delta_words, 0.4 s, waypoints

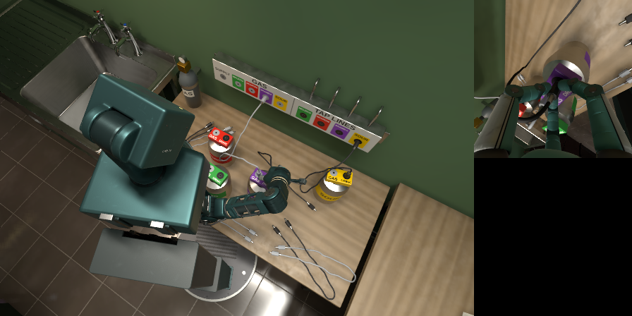R 109 1052 379, -12 91 39, -57 26 -78, 13, tips 0 -12 149, 16 9 151, -12 7 149. Base. Camera 1293, -2 91 41, 100 2 0

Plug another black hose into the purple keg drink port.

R left 1 down 6 away 1 tipaway 0 open 30t500534475i454475444m544478455 B500500500
